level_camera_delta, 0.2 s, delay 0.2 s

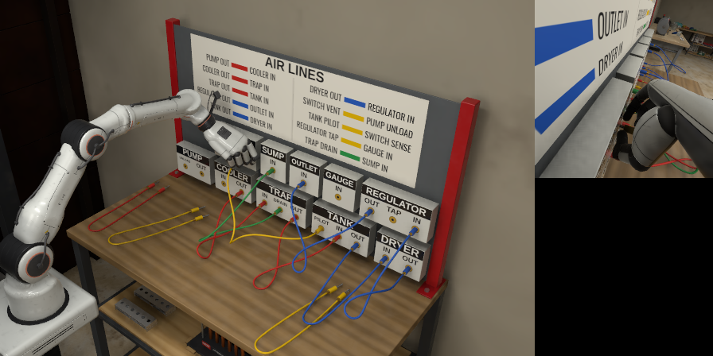R -78 1037 1776, 25 91 33, 79 1 -62, 11, tips 23 43 155, 25 89 156, 9 62 95, -14 59 83, -31 57 75. Base. Camera 1251, 0 53 85, 100 0 0

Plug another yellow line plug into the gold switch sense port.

R489502485507505494501t501499499i500501500m500500509r500496506l501499508 B500500500
